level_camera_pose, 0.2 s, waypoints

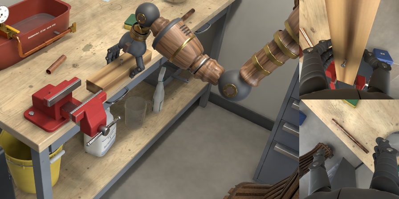R 260 743 1701, -29 95 -12, -27 4 96, 126, tips 0 -75 145, 23 74 147, 0 74 147, -23 74 147. L -9 854 1186, -27 96 11, 79 29 -54, 66, tips 0 41 144, 23 -42 147, 0 -43 147, -23 -43 146. Camera 957, 6 64 77, 100 -10 0
R565686675471595488473504596126t500500500i500500500m500500500r500500500 L498713547473596511579529446066t500500500i500500500m500500500r500500500

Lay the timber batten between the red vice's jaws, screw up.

L497714545474596510580527446052t500463489i500521497m500521497r500521497
